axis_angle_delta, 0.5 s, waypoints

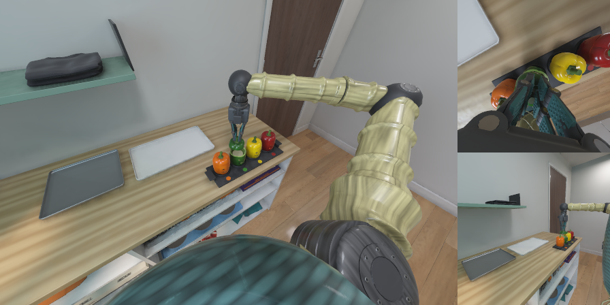R 578 -343 990, 1 0 -100, -64 -77 0, 11. Base. Head -29 45. Camera 120 -40 1432, 61 -34 -71, -49 -87 0

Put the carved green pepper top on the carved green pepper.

position: -0.6 -0.3 -2.7; rotation: -0.14 0.28 -0.95 1.5; gripper: 0.7
base: 0.0 0.0 0.0
